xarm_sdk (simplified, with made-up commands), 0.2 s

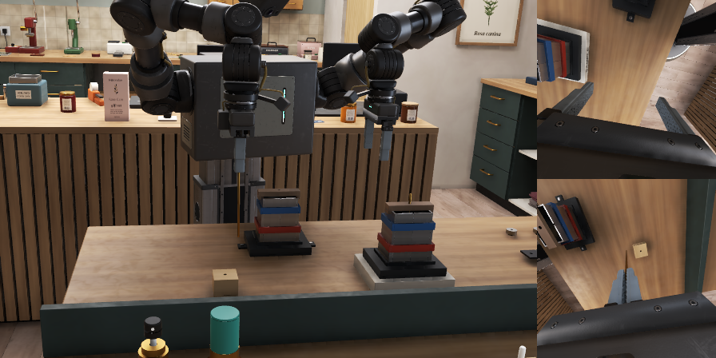R 548 -188 260, 0 0 -100, 97 -23 0, 4. L 421 209 241, 0 0 -100, -98 19 0, 110. Base. Camera 1691 -568 596, -89 35 -29, 35 93 4
right.set_servo_cartesian([547.9, -187.9, 260.2, 180.0, 0.1, 76.8])
right.set_gripper_position(28)
left.set_servo_cartesian([421.3, 209.4, 241.5, 179.9, -0.3, -101.1])
left.set_gripper_position(847)
base.move(0.0, 0.0, 0.0)

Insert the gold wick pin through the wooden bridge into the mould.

right.set_servo_cartesian([505.3, -145.2, 286.0, 180.2, 0.3, 77.1])
right.set_gripper_position(3)
left.set_servo_cartesian([420.6, 210.1, 241.9, 179.9, -0.4, -101.2])
base.move(0.1, 0.0, 0.0)
